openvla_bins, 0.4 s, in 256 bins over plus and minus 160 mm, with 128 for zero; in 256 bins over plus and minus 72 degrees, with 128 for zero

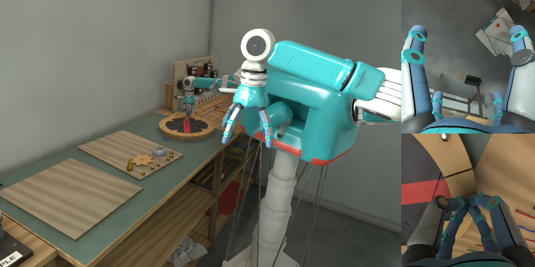R -82 -138 1791, -7 91 41, 74 -23 63, 4, tips 0 -9 122, 10 0 123, 0 9 122, -8 0 122. L 115 -2 673, -7 91 40, -65 -34 68, 126, tips 0 73 123, 73 0 123, 0 -73 123, -73 0 123. Base. Camera 1504, 7 -91 -40

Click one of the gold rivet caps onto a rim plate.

128 135 132 128 128 128 0 128 128 128 128 128 128 128 128 128 128 128 128 128 128 128 128 128 128 255 128 128 128 128 128 128 128 128 128 128 128 128 128 128 128
